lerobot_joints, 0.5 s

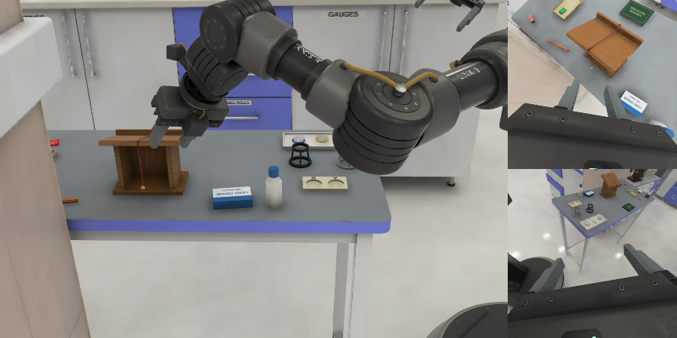R joints 74 46 -43 125 -66 18 -115, 451 -103 233, 5 85 -53, 92 17 36, 110. L joints 129 95 -105 90 -76 -4 -114, 459 703 157, 61 7 -79, -22 -94 -26, 45. Torso joints 611. Camera -315 1193 580, 66 -58 -47, -67 -74 -2
{"right_j1.pos": 74.1, "right_j2.pos": 45.7, "right_j3.pos": -42.6, "right_j4.pos": 124.9, "right_j5.pos": -66.5, "right_j6.pos": 18.0, "right_j7.pos": -114.6, "right_grip.pos": 100, "left_j1.pos": 129.0, "left_j2.pos": 94.8, "left_j3.pos": -104.8, "left_j4.pos": 90.3, "left_j5.pos": -75.9, "left_j6.pos": -4.3, "left_j7.pos": -113.6, "left_grip.pos": 41, "t1.pos": 610.6}

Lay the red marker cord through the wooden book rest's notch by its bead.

{"right_j1.pos": 74.1, "right_j2.pos": 45.7, "right_j3.pos": -42.6, "right_j4.pos": 124.9, "right_j5.pos": -66.5, "right_j6.pos": 18.0, "right_j7.pos": -114.6, "right_grip.pos": 100, "left_j1.pos": 129.9, "left_j2.pos": 95.0, "left_j3.pos": -102.6, "left_j4.pos": 92.1, "left_j5.pos": -79.0, "left_j6.pos": -5.1, "left_j7.pos": -110.6, "left_grip.pos": 41, "t1.pos": 610.6}
